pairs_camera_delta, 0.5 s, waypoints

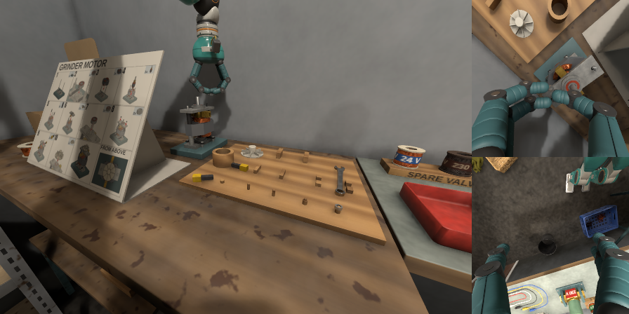R 393 80 -186, 0 92 39, -72 -27 64, 126, tips 0 -75 146, 12 74 147, -12 74 147. L -77 -195 521, 1 93 38, -93 14 -33, 1, tips 0 11 129, 12 -10 131, -12 -5 129. Base. Head 44 23. Camera 198, 0 -92 -38

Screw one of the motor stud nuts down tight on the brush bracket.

R: position x=+0 y=+1 z=+0 | L: position x=-22 y=-8 z=+37 rotation rx=+0.5 ry=-10.2 rz=-4.4 grip=-1 thumb thumb_x=+0 thumb_y=-3 thumb_z=-1 index index_x=+0 index_y=+5 index_z=-3 middle middle_x=+0 middle_y=+0 middle_z=+0 | base forward=+0 left=+0 turn_left=+0.0
